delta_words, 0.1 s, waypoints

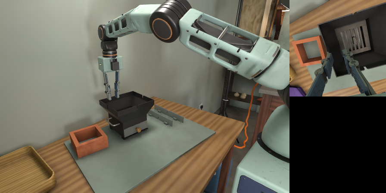R -159 289 786, -2 100 3, 80 0 61, 30. Camera 528, -1 36 93, 100 2 0

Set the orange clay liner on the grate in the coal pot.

R left 43 up 29 near 37 tipnear 1 ccw 2 tipright 1
